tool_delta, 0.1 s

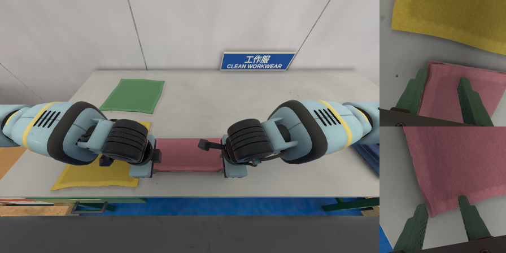R 119 429 174, 0 98 17, 1 -17 98, 42. L -127 431 173, 0 99 17, -1 -17 99, 42. Base. Head 0 52. Camera 1265, 0 79 62, 100 0 0

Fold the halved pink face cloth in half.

R500500493502500500500 L500500492501500499500 B500500500
